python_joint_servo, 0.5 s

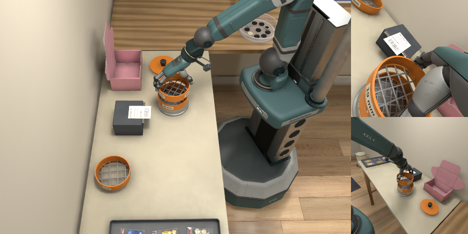R joints 11 -8 132 19 0, 471 -65 926, 0 0 -100, 98 -20 0, 96, tips 16 -23 117, 21 113 121, 4 111 123. Torso joints 478. Base. Camera 824 740 1904, -25 -54 -80, -92 40 1
arm.servo_j([0.193, -0.146, 2.312, 0.331, 0.005])
arm.gripper.move(0.096)
arm.move_thumb(0.016, -0.023, 0.117)
arm.move_index(0.021, 0.113, 0.121)
arm.move_middle(0.004, 0.111, 0.123)
torso.move(0.478)
base.move(0.000, 0.000, 0.000)

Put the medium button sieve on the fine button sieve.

arm.servo_j([0.218, -0.147, 2.322, 0.320, 0.003])
arm.move_thumb(0.014, -0.018, 0.118)
arm.move_index(0.020, 0.100, 0.125)
arm.move_middle(0.004, 0.105, 0.124)
